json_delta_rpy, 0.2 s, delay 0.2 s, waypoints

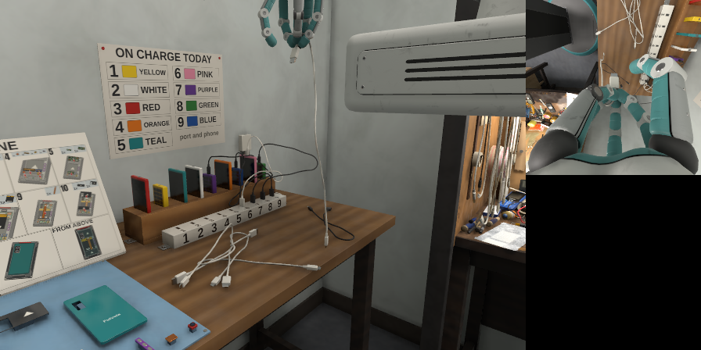R 418 -45 456, 0 0 -100, 65 -76 0, 1, tips 0 2 140, 48 -16 147, 6 9 146, -4 13 148, -10 -1 148. Base. Camera -31 560 354, 65 -72 -23, -74 -67 -1

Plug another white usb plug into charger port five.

{"arm": {"position": {"x": 11.8, "y": -26.4, "z": -18.4}, "rotation": {"roll": -0.1, "pitch": -0.1, "yaw": -1.0}, "thumb": {"thumb_x": 0.0, "thumb_y": 14.8, "thumb_z": -13.0}, "index": {"index_x": 0.1, "index_y": -0.1, "index_z": -0.1}, "middle": {"middle_x": -10.0, "middle_y": -13.4, "middle_z": -10.4}, "ring": {"ring_x": 4.6, "ring_y": -17.0, "ring_z": -9.5}, "little": {"little_x": 15.1, "little_y": 2.3, "little_z": -8.9}}, "base": {"forward": -0.2, "left": -0.4, "turn_left": 0.0}}
